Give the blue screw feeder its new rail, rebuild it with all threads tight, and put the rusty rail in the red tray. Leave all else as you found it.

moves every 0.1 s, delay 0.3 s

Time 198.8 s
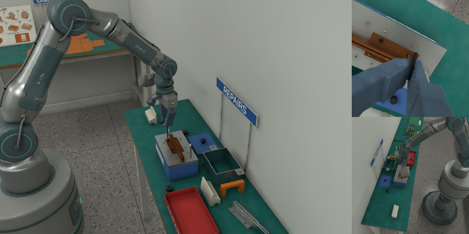C531 R483681533499600500451499587003e420557492

R499499498
hold
R499500499
R499501499
R499501499
hold
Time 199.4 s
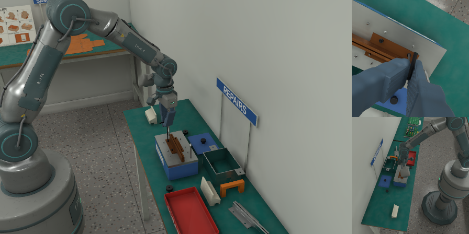C531 R483681533499600501451499587003e420557492

hold
R499499499
R499497499
hold
hold
hold
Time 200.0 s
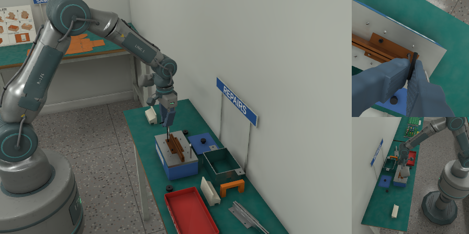C531 R483681533499600500451499587003e420557492

R499499499
hold
R499500499
R499501499
R499501499
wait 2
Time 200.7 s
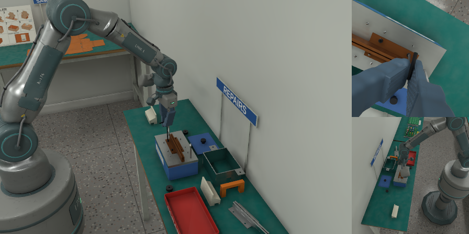C531 R483681533499600500451499587003e420557492

R499499499
R500497499
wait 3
R499499499
hold
R499500499
R499501499
R499501499
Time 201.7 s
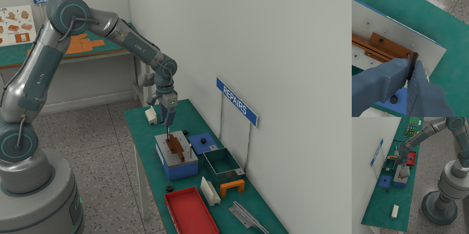C531 R483681533499600500451499587003e420557492

hold
hold
R499498499
R500495499
R500491499
R501488499
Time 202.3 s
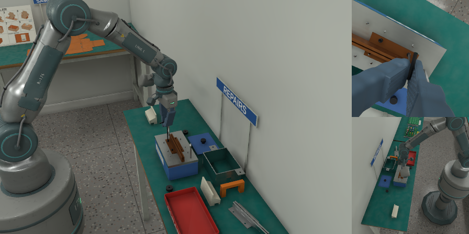C531 R483681533499600500451499587003e420557492

R501490499
R500494499
R499497499
hold
R499498499
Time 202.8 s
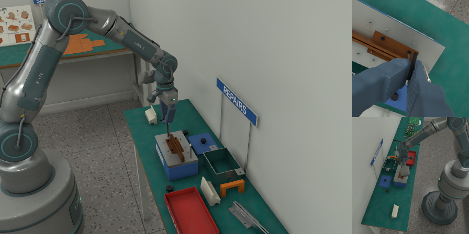C531 R484677533499600501451499587003e419556491

hold
R499499499
R498503499
R498507498501500499500
R498507498
R499504498
R499502499
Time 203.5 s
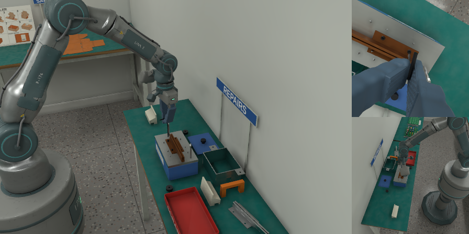C531 R483678533499600501451499587003e419557492

hold
hold
hold
hold
R499500499
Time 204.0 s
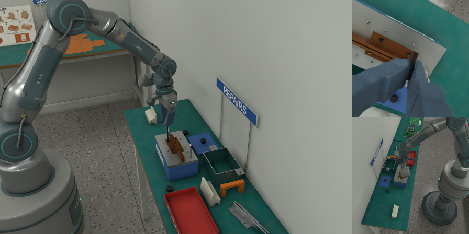C531 R483681533500600501451499587003e420557492

hold
R499500499
R500500499500500499500
R500501498
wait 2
R499501499
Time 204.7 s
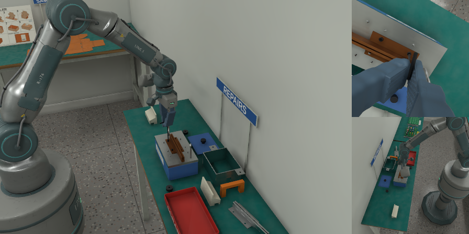C531 R483681533501600501451499587003e420557492

hold
hold
R499499499
R499497498
hold
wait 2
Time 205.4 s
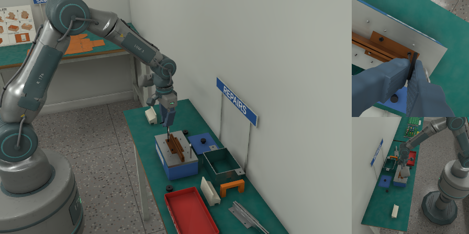C531 R483681533501600501451499587003e420557492

R499499499
hold
R499500499
R499501499
hold
R499500499
hold
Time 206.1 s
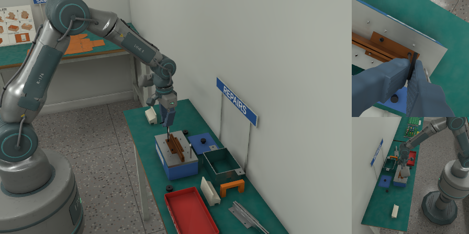C531 R483681533501600501451499587003e420557492

hold
hold
R500499499500476500500
R500499498500452500500
R500499498500444500500
R500499498500443500500
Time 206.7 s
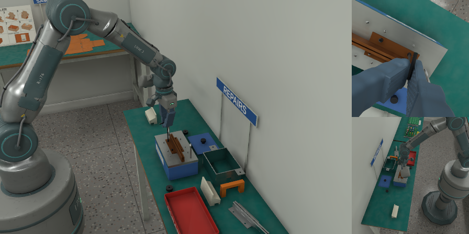C531 R483682533501600501447499585003e420557492

R500499498500443500500
R500498499500443500500
R500498499500443500500
R500499499500443500500
R500499499500443500500
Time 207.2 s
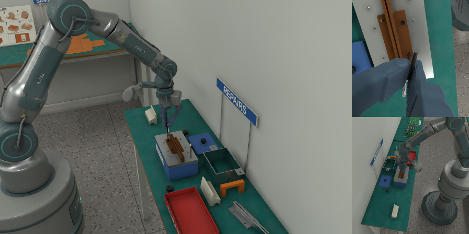C531 R483682532499600501400499494003e421558492

R500498499500447500500
R500498499500467500500
R500498499500488499500
hold
hold
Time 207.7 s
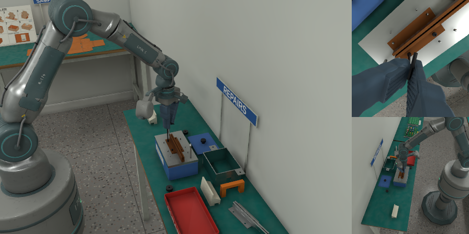C531 R484682532498600500455499411003e421558493

R499497499500500500500
R499496499500498500500
R499495499500497500500
R499493499
R500480497500506500500
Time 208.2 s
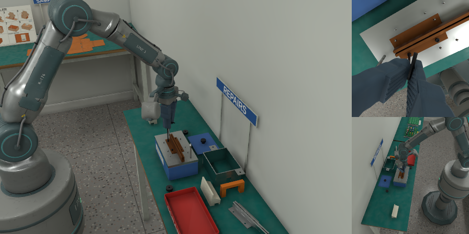C531 R484681532499600499457499410003e421558492

R501469494500514500500
R501475490500524500500
R502488488500533500500
R504496487500537500500
R503498487500537500500
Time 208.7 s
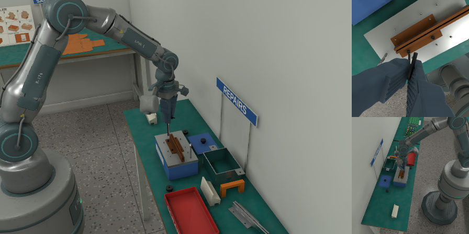C531 R485672531499600499446499416003e417554489

R502499487500537500500
R503500486500537500500
R503501486501537500500
R503503487500535500500
R503512489500530500500
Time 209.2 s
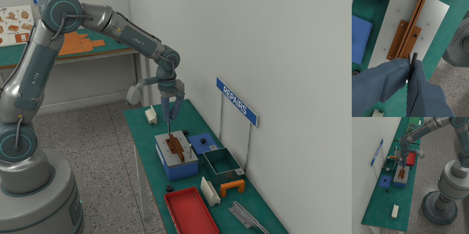C531 R486671524499600500404499471003e417553486

R502521491500523500500
R500516495500513499500
R499504498
hold
hold
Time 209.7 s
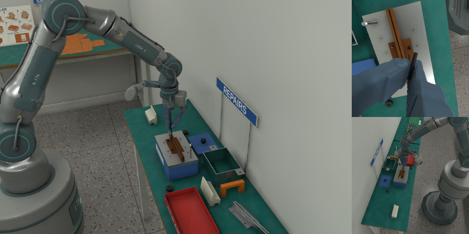C531 R488678519499600501403499525003e420555485

R499504498500500501500
R499508496
R499508497501501500500
R499505498
hold
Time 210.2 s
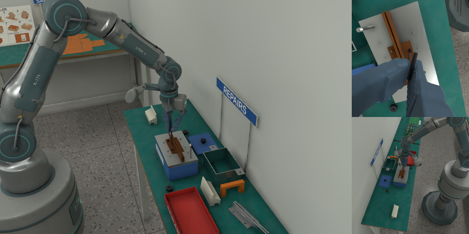C531 R488679518499600501404499527003e421556485

hold
hold
R499499500
R499500500500499500500
hold
R500500499
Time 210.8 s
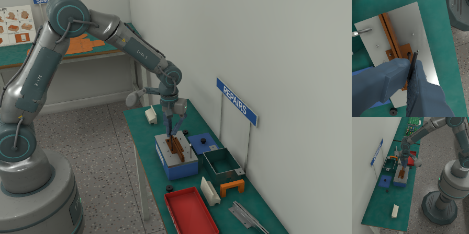C531 R488682518499600502404499527003e422556485

R499500499
R499501499
hold
hold
hold
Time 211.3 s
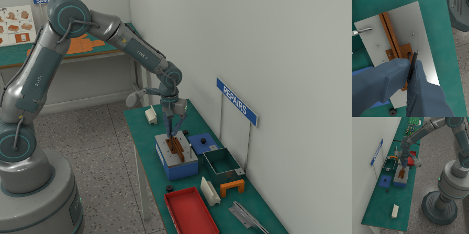C531 R488682518499600501404499527003e422556486

hold
R499499499500478500500
R500499499500455500500
R500499499500447500500
R500499499501447500500
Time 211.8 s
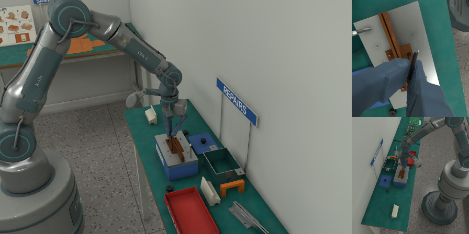C531 R488683518499600501401499514003e422557486

R500499499501447500500
R500499499500447500500
R500499500500448499500
R500499500500447499500
R500499500500447499500
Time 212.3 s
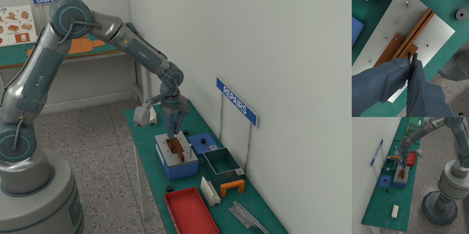C531 R489683518498600501436499423003e423557486

R500499500500451500500
R500499500500470500500
R499499500501490500500
R499499499501498499500
hold
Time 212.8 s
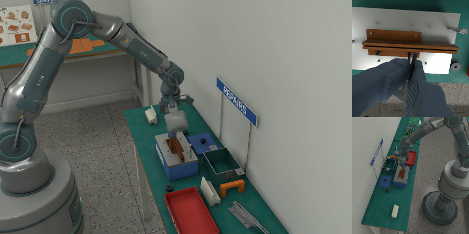C531 R489683518498600499517499401003e424558487

hold
R499497499500503500500
R499495499500507500500
R499494499500513500500
R499496499500520500500
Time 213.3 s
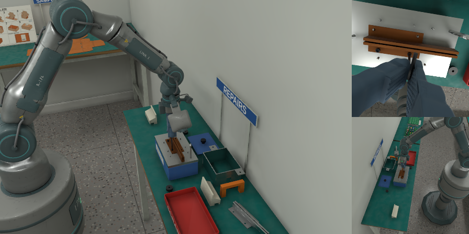C531 R489683518499600499517500401003e423557486

R499498499500535500500
R499498498499550500500
R498498498499557500500
R498499499500558500500
R498499499500558500500
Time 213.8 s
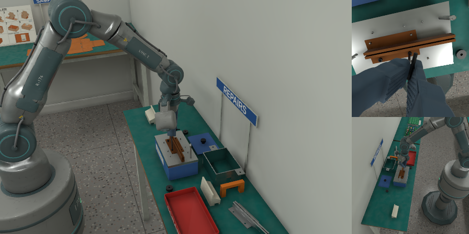C531 R489681518499600500452499412003e423557486

R498498499500559500500
R498498499500559500500
R498499499500558500500
R498499500500558500500
R498499500500558500500
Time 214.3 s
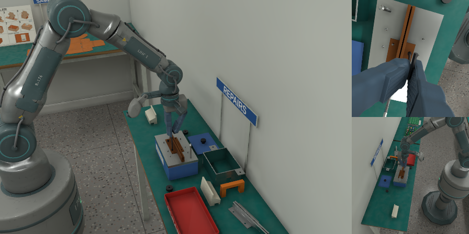C531 R488681518499600501400500493003e422556485

R498498500501559500500
R498498501501559500500
R499499500500558499500
R500499500499558499500
R500499501500559500500
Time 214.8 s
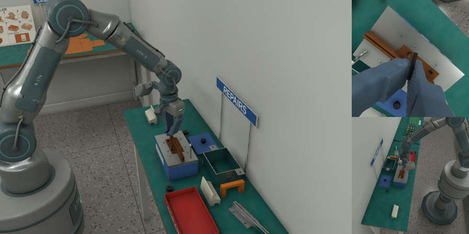C531 R488681518500600501450499587003e421556485

R500498501500559499500
R500499500500559499500
R500498500500558499500
R500499499500558499500
R500499499500559500500
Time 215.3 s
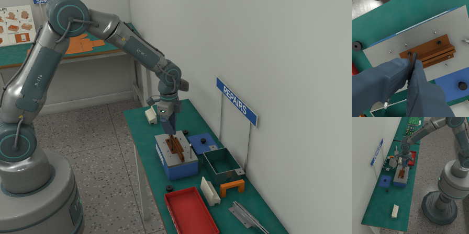C531 R488681519501600500556500583003e421556486

R500499499499559500500
R501498499499556500500
R500499499499545499500
R500499498500531499500
R499499499500516500500
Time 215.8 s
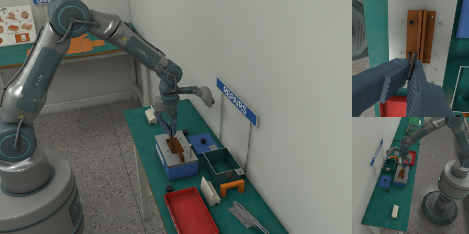C531 R489681519500600499599500487003e422557487

hold
R499499499
R499499499500500500500
hold
hold
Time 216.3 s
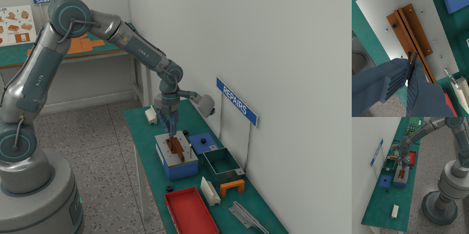C531 R489681519500600498591500459003e422557487

R500499499
R500500499500501500500
R499501499
hold
R499500499
R499500499
R499500499
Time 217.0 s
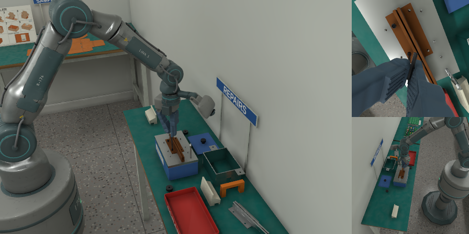C531 R489682519500600498591500458003e423557487

hold
hold
hold
R499499499501475500500
R499499500501451500500
R498499500501443500500
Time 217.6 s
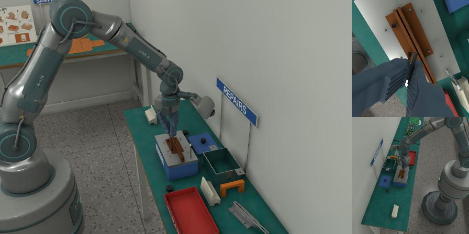C531 R489683519500600498591500458003e423557487

R498499500501442500500
R498499499501442500500
R498499499501442500500
R498499498501442500500
R498499498501442500500
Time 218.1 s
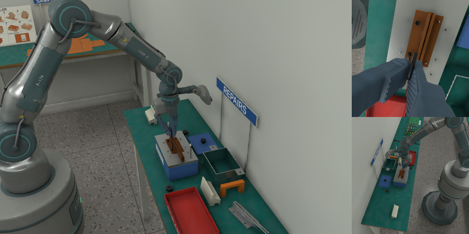C531 R488683519501600499583500556003e422557487

R498499498501442500500
R499499498500442500500
R499499498500442500500
R499499498500442500500
R500499498500442500500
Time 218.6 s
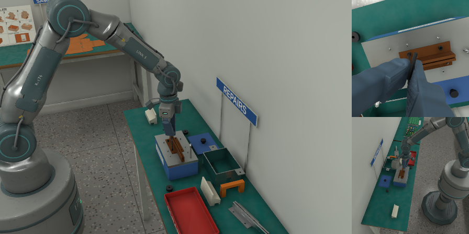C531 R488683519502600501487499599003e422556486

R500499498500442500500
R500499498500442500500
R500499499500442500500
R500499499500442500500
R500499499500442499500
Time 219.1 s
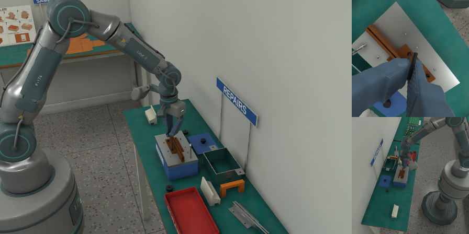C531 R488683518500600502410499543003e422556485

R500499499500442499500
R500499499500442499500
R501499500500442499500
R500499500500442499500
R500499500500442499500
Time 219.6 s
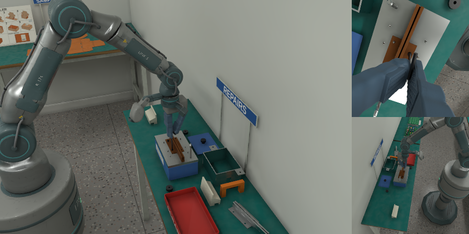C531 R489682518499600501429500430003e423557486

R500499500500446499500
R500499500500466499500
hold
hold
hold
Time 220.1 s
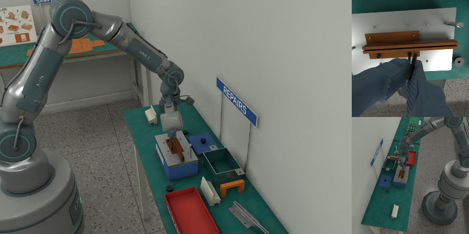C531 R489682518498600499513500401003e423557487

R500496499500503500500
R500494499500506500500
R499494499501512500500
R498496499500520500500
R498498498500535500500
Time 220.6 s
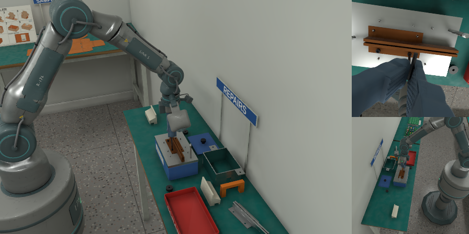C531 R489682518499600499514499401003e423557486

R498499498500550500500
R498499498500557500500
R499498499499558500500
R498498499500558501500
R498499499500558501500
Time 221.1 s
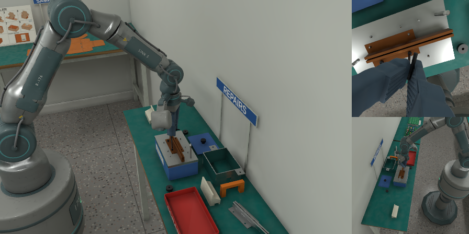C531 R489681518499600501452500412003e422556486

R498499499500558500500
R498499500500558500500
R498498500500558500500
R498498500500559500500
R498499500500559500500
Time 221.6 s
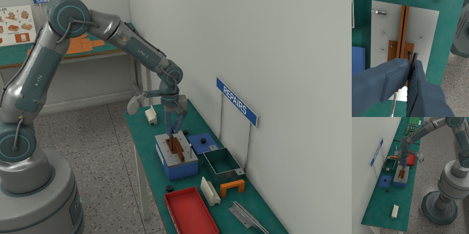C531 R488681518499600501400499504003e422556485

R499499500500558500500
R499499500500558499500
R499499501500559499500
R500498501500559499500
R501498500500558500500
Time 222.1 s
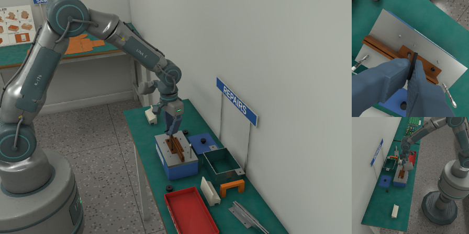C531 R488681519501600500470500596003e421556486

R500499500500558500500
R500499499500559499500
R500498499500559499500
R500498499500559499500
R500499499499558500500
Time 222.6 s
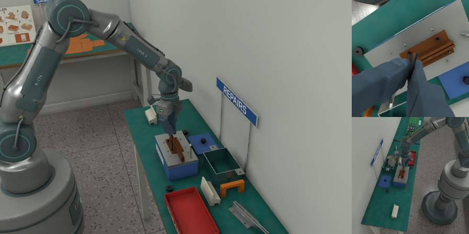C531 R488681519500600500565500576003e421556486

R500499499499556500500
R500499499499545499500
R500499499500531499500
R499499499500516500500
hold
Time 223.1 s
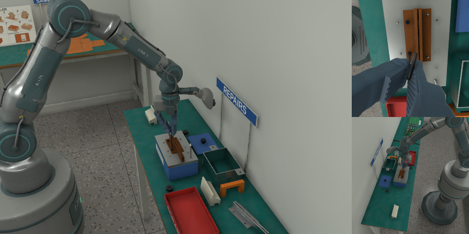C531 R489681519500600499598500478003e422557487

hold
R499500499500500500500
R499501499500501500500
R500501499
R500501499
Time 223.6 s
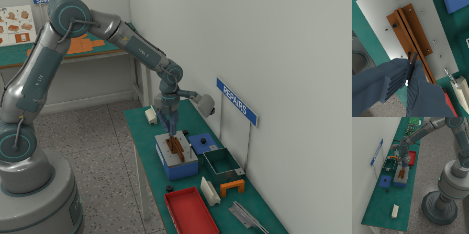C531 R489681519500600498591500458003e422557487

hold
R499500499
R499500499
hold
hold
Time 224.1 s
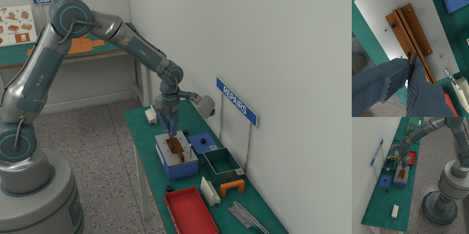C531 R489682519500600498591500458003e423557487

R499499499
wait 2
R499499499501476500500
R498499500501451500500
R498499500500442500500
R498499500500442500500
R498499499501443500500
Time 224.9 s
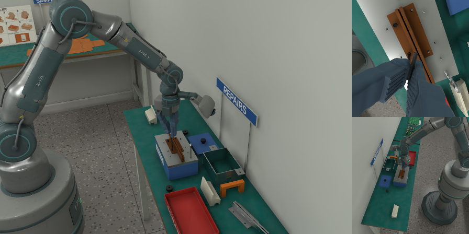C531 R489683519500600499598500482003e423557487

R498499498501443500500
R498499498501442500500
R499499498500441500500
R499499498500442500500
R499499498500442500500
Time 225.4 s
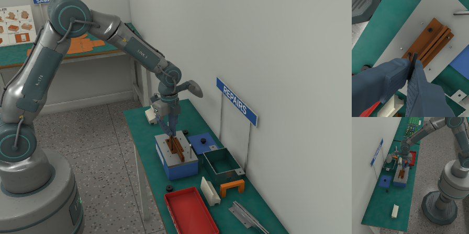C531 R488683519501600500561499580003e422556486

R499499498501442500500
R499499498500442500500
R500499498500442500500
R500499498500442500500
R500499498500442500500
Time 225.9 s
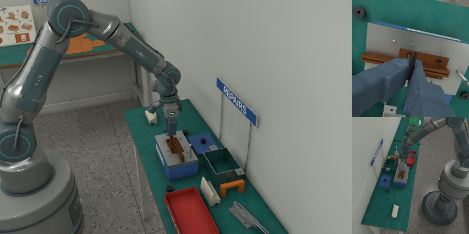C531 R488683519501600502456499590003e422556486

R500499499500442500500
R500498499500442500500
R500498499500442499500
R500498499500442499500
R500498499500442499500
